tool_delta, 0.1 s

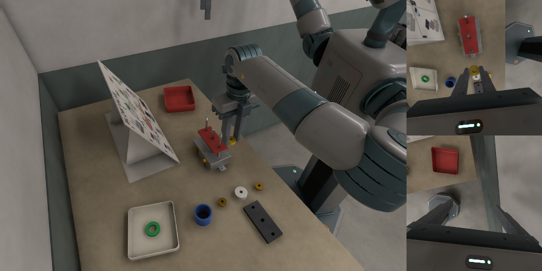R 17 346 1153, 0 100 0, -15 0 99, 128. L 97 511 499, 0 100 0, 88 0 47, 31. Base. Camera 694, 2 71 71, 100 -2 0

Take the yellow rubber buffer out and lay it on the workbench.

R500501501 L476501564500499500495 B500500500
